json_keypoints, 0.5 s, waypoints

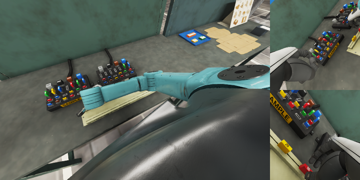R 423 -48 54, -1 -17 -99, 99 -15 2, 19, tips 15 30 124, 24 63 125, 6 64 125. L 365 303 238, 0 0 -100, -91 42 0, 0, tips 33 -78 95, 29 -110 121, 6 -40 64. Base. Camera 111 -42 527, 43 -33 -84, -61 -80 0
{"right": {"points": [423.4, -27.9, 172.7, 403.5, -45.4, 54.0, 441.7, -51.3, 54.8], "thumb": [15.2, 29.9, 124.4], "index": [23.5, 63.5, 125.0], "middle": [6.3, 63.7, 124.8]}, "left": {"points": [364.8, 302.6, 357.9, 355.7, 306.8, 237.9, 373.9, 298.4, 237.9], "thumb": [32.6, -78.2, 94.7], "index": [28.7, -109.6, 121.3], "middle": [5.6, -39.9, 63.7]}, "base": [0.0, 0.0, 0.000]}

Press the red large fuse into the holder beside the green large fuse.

{"right": {"points": [424.0, -24.8, 158.6, 410.9, -43.3, 40.1, 435.6, -47.1, 40.6], "thumb": [15.4, 38.1, 124.5], "index": [23.5, 57.0, 125.1], "middle": [6.3, 57.2, 124.9]}, "left": {"points": [364.9, 302.4, 357.9, 355.7, 306.7, 237.9, 373.9, 298.2, 237.9], "thumb": [32.5, -78.4, 94.7], "index": [28.6, -108.7, 121.3], "middle": [5.5, -40.3, 64.0]}}
